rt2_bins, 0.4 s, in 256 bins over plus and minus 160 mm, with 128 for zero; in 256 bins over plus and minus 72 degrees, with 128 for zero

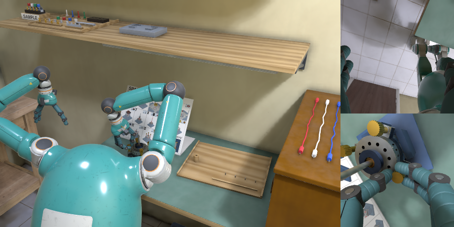R 360 -24 982, 17 -26 -95, -74 61 -30, 6, tips 0 -14 146, 12 5 145, -12 13 145. L 320 341 1095, 0 0 -100, 0 -100 0, 126, tips 0 75 145, 12 -74 147, -12 -74 147. Camera -834 -500 1815, 86 20 -46, 22 -98 0

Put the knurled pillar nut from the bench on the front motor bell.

0 128 130 128 123 141 170 236 128 116 132 128 129 128 128 139 131 128 128 128 128 128 128 0 128 128 128 128 128 128 128 128 128
